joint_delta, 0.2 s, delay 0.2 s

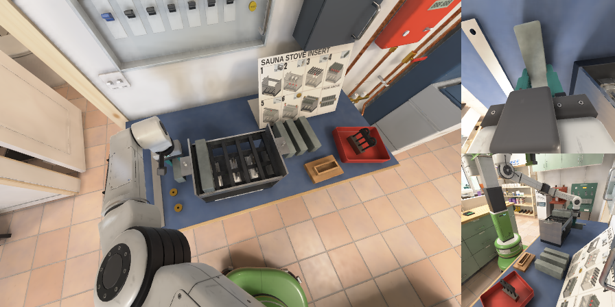R joints -77 63 89 47 -69 -73 10, 730 429 50, 0 0 -100, 29 -96 0, 34. Torso joints 534. Camera 502 197 651, 41 1 -91, 3 -100 0

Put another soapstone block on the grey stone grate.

R476533513560482468468488 T502
